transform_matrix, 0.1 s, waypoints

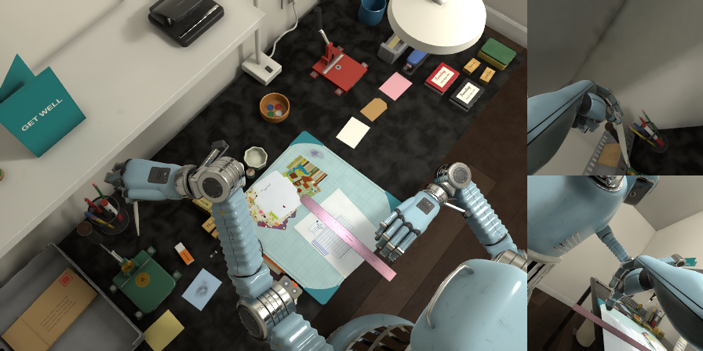R 283 -172 836, 4 62 -79, 6 78 62, 33, tips 16 64 127, 25 114 127, 6 114 127, -11 115 122, -28 118 106. L 786 157 1052, 21 18 -96, -82 -51 -27, 0, tips 17 -86 124, 25 -101 127, 6 -99 127, -9 -65 58, -22 -63 51. Camera 328 245 1958, 27 -29 -92, -75 -66 -1
right matrix: -0.997 0.064 0.045 0.283 0.078 0.784 0.615 -0.172 0.005 0.617 -0.787 0.836; gripper: 0.033; thumb: 0.016 0.064 0.127; index: 0.025 0.114 0.127; middle: 0.006 0.114 0.127; ring: -0.011 0.115 0.122; little: -0.028 0.118 0.106
left matrix: 0.538 -0.816 0.209 0.786 -0.842 -0.510 0.175 0.157 -0.036 -0.270 -0.962 1.052; gripper: 0.000; thumb: 0.017 -0.086 0.124; index: 0.025 -0.101 0.127; middle: 0.006 -0.099 0.127; ring: -0.009 -0.065 0.058; little: -0.022 -0.063 0.051

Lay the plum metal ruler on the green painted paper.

right matrix: -0.997 0.061 0.051 0.283 0.079 0.784 0.616 -0.172 -0.002 0.618 -0.787 0.802; thumb: 0.016 0.065 0.126; middle: 0.007 0.114 0.127; ring: -0.011 0.114 0.122
left matrix: 0.538 -0.815 0.217 0.787 -0.842 -0.507 0.182 0.156 -0.038 -0.281 -0.959 1.017; thumb: 0.017 -0.091 0.122; index: 0.024 -0.096 0.126; middle: 0.006 -0.094 0.125; ring: -0.010 -0.064 0.058; little: -0.021 -0.062 0.052
